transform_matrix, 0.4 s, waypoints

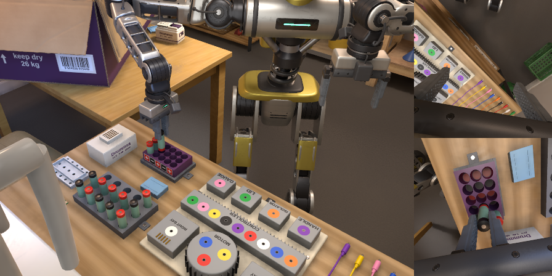R 284 -374 114, 0 0 -100, 82 -57 0, 20. L 391 99 322, 0 0 -100, 0 100 0, 110. Base. Camera 1165 -178 797, -79 -5 -62, -8 100 1
right matrix: 0.569 0.822 0.001 0.284 0.822 -0.569 0.003 -0.374 0.003 -0.002 -1.000 0.114; gripper: 0.020
left matrix: -1.000 -0.002 0.000 0.391 -0.002 1.000 -0.001 0.099 0.000 -0.001 -1.000 0.322; gripper: 0.110
base: 0.000 0.000 0.000

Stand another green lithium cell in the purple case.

right matrix: 0.570 0.821 0.002 0.283 0.821 -0.570 0.004 -0.375 0.004 -0.001 -1.000 0.098; gripper: 0.014
left matrix: -1.000 -0.002 0.000 0.392 -0.002 1.000 0.000 0.099 0.000 0.000 -1.000 0.322
